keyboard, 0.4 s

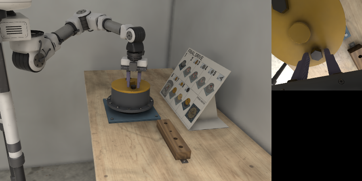R 6 419 1109, 0 100 0, 99 0 -14, 34. Base. Camera 574, 1 37 93, 100 -4 0

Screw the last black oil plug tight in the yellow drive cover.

> x21
